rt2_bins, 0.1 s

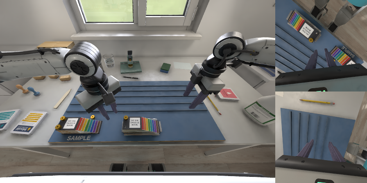R 418 -256 87, 0 0 -100, -100 -1 0, 66. L 342 118 89, 0 -1 -100, -74 67 -1, 32. Base. Head 0 49. Camera 148 0 456, 66 0 -75, 0 -100 0

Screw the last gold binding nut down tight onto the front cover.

0 128 128 128 128 128 128 123 129 135 128 130 128 167 192 128 128 128 128 128
